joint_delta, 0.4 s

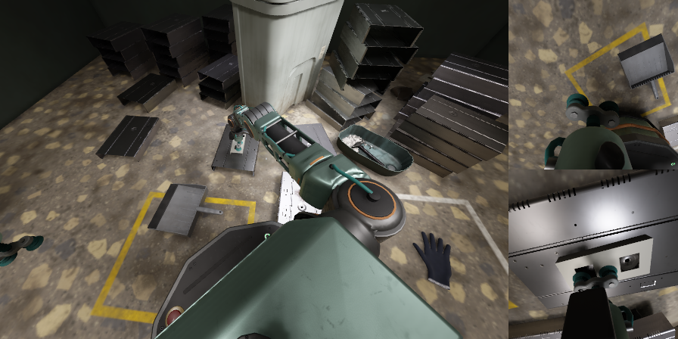R joints 84 12 -12 35 -19 -46 -41, 673 -396 69, 1 -1 -100, 70 -71 1, 0. L joints 149 33 25 114 51 -33 -25, 480 320 396, 0 0 -100, 0 -100 0, 40. Torso joints 24. Camera 104 -44 813, 43 -35 -83, -63 -78 0

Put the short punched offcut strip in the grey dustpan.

R582483470607487527501500 L501500500500500499500500
